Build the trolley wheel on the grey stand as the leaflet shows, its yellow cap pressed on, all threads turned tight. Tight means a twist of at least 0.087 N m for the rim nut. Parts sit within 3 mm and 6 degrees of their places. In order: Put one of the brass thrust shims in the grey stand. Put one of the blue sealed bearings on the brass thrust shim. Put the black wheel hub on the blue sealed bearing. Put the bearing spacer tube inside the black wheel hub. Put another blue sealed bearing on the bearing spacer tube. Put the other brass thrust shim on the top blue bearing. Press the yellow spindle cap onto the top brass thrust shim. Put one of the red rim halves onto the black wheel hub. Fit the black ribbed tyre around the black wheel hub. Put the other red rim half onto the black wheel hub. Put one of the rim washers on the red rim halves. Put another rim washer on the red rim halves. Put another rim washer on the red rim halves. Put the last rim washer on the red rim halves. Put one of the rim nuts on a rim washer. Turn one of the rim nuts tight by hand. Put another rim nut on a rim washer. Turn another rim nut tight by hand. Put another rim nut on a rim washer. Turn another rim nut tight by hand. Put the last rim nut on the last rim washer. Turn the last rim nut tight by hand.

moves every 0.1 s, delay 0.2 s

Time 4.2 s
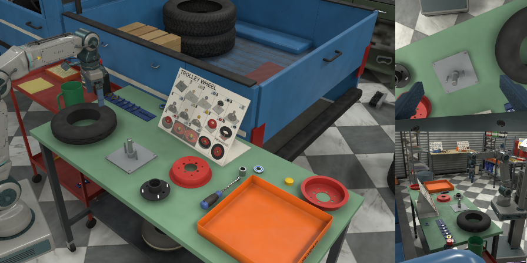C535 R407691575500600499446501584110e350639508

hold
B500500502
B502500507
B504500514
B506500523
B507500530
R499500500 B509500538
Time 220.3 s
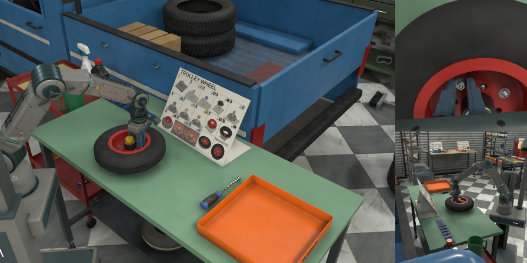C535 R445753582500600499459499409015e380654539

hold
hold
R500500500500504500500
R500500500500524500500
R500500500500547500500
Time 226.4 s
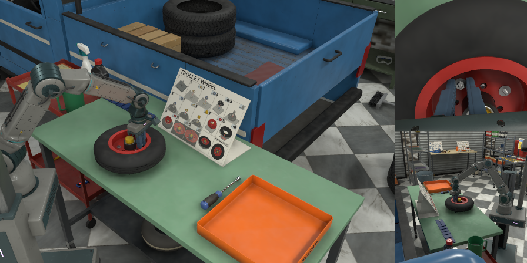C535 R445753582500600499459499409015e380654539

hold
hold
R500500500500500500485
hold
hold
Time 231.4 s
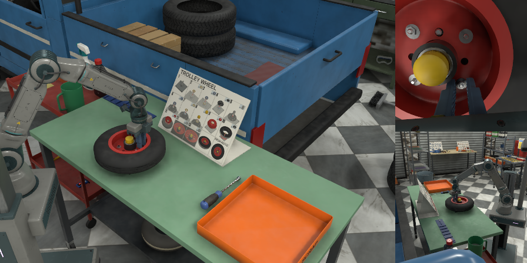C535 R445752582500600499534501594015e372651558

R500500501500438501500
R500500500500438500500
R499500500500438500500
R499500500500438500500e506501485
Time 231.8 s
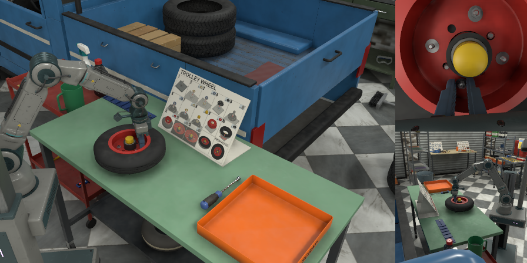C535 R445753582499600499440500580015e374651553

R500500500500438500500
R500500500500438500500
R500500500500438500500
R500500500500438500500
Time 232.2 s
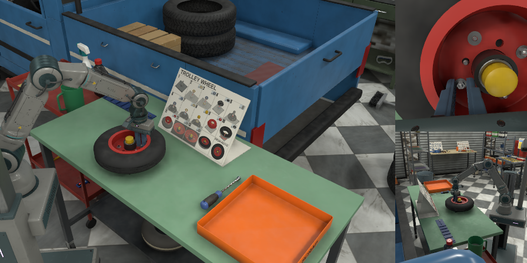C535 R445752582500600499401500517015e377651548

R500500499500439500500e507504483
R499500500500439500500
R500500500500442500500
R500500500500462500500
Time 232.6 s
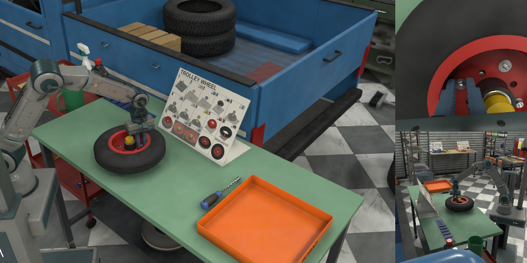C535 R445752582500600499431499428015e379653541

R500500500500485500500
hold
hold
R500500500500500500485
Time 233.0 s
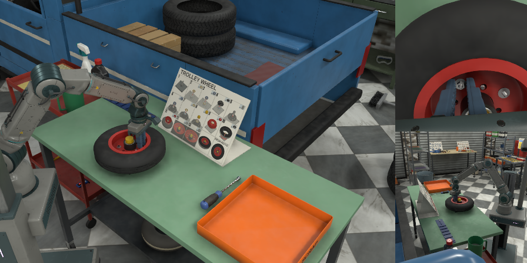C535 R445753582500600499459499409015e380654539

hold
hold
hold
R499500500500513500500
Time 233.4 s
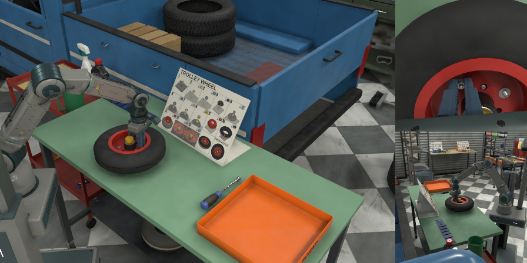C535 R445753582500600499459499409009e380654539

R499500500500536500500
R499500500500554500500
R500500500500561500500
R500500500500562500500
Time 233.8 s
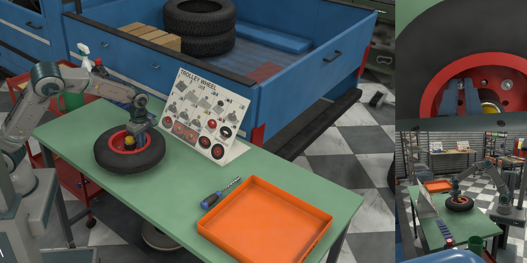C535 R445753582500600499418499442009e379652542

R500500500500562500500e495498512
R500500500500562500500
R500500500500562500500
R500500500500562500500
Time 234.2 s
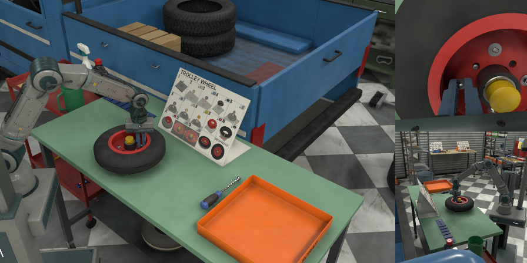C535 R445753582500600499401500515009e376651548

R500500500500562500500
R500500500500562500500
R500500500499562500500e496499511
R500500500499562500500
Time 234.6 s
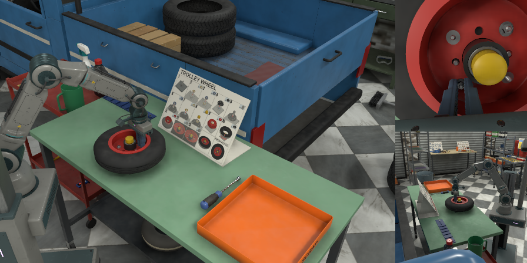C535 R445753582500600500448500585009e374651554

R500500500500562500500
R500500500500562500500
R500500500500562500500
R500500499500562500500
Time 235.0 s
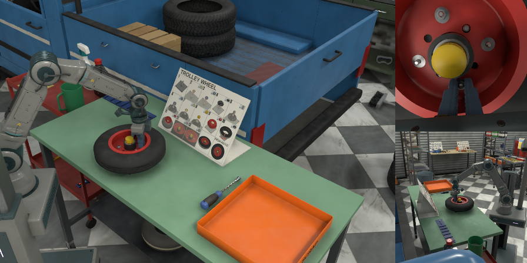C535 R445753583500600499532501595009e372651559

R500500499500562500500
R500500499499562500500e496501511
R500500499499562500500
R500500499499562500500
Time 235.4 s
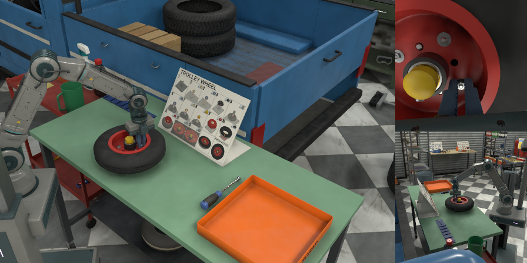C535 R445753583499600499593501537009e370651564

R500500500499562500500
R500500500500562500500
R500500500500562500500
R500500500500549500500e497502510
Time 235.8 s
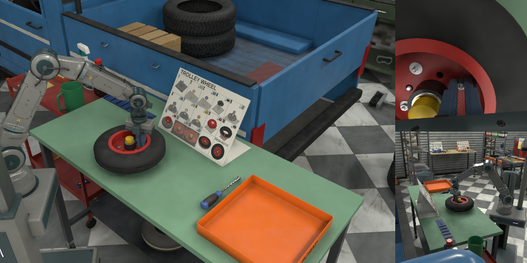C535 R445753583499600500583500444009e369652570

R500500500499527500500
hold
R500500499500502500500
hold
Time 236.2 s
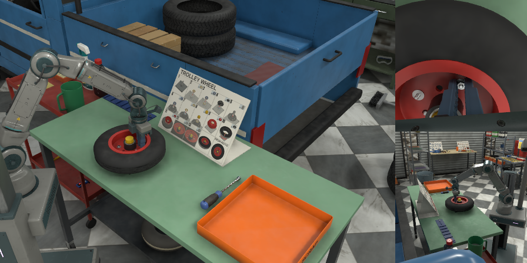C535 R445753583499600499559500419009e368653573

hold
R500500500500500500510
R500500500500500500506
hold
R499500500
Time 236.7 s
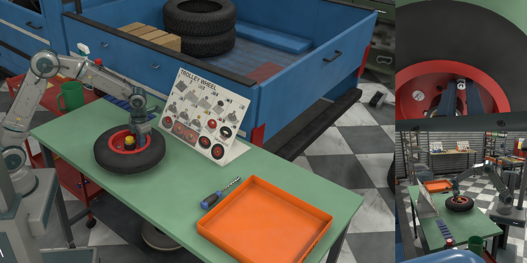C535 R445753582499600500559500419017e368653573

hold
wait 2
R500499500500476500500
R500498500500452500500
R500497500500440500500
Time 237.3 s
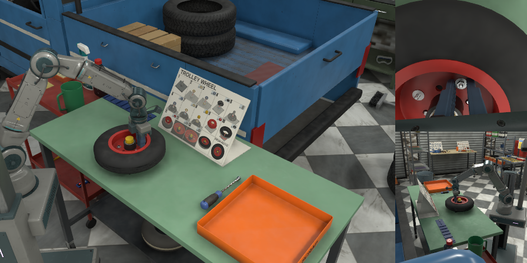C535 R445753582499600499560500420015e368652572

R500498500500443500500
R500499500500462500500
R500499500500484500500
hold
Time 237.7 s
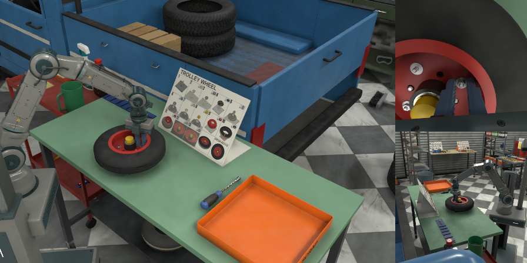C535 R445752582499600499600500490015e369651567

hold
R500493500
R500485501500500500500
R500477505500497500500
